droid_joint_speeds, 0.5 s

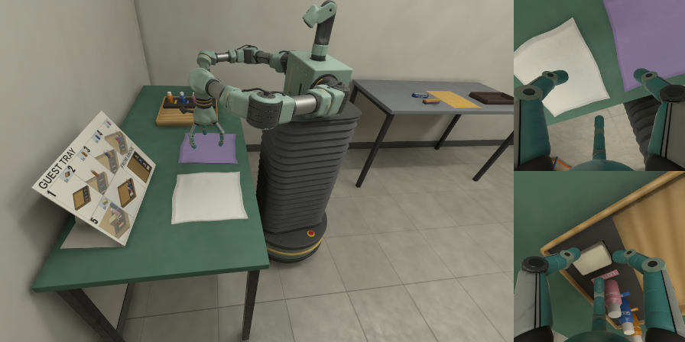R joints 64 72 -66 85 -132 107 133, 451 -534 61, 0 0 -100, 91 42 0, 54, tips 0 -40 146, 27 15 146, -30 17 146. L joints 98 29 -94 94 -119 109 -61, 524 131 170, 0 0 -100, 0 -100 0, 104, tips 0 63 147, 51 -29 147, -51 -29 147. Torso joints 339. Base. Camera 591 984 715, -25 -73 -64, -96 27 7

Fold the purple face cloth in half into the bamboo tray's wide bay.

[0.29, -0.12, -0.09, 0.17, -0.11, 0.31, -0.41, 0.56, 0.000, 0.005, 0.002, 0.002, 0.001, 0.001, -0.001, 0.000, 0.002, 0.00, -0.05, -0.03, 0.09, 0.03, -0.06, -0.23, 0.52, 0.000, -0.027, 0.000, -0.031, 0.019, 0.000, 0.031, 0.019, 0.000, 0.000, 0.000, 0.000, 0.000]
